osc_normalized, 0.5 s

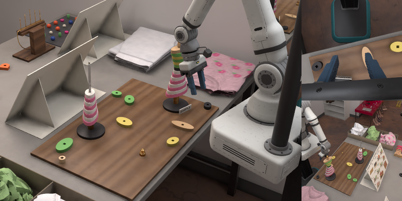R 347 28 175, -36 -2 -93, -6 100 0, 52. Camera -638 1394 1144, 57 -63 -52, -73 -69 4

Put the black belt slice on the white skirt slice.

[0.060, -0.555, -0.262, 0.023, 0.054, -0.801, 0.06]
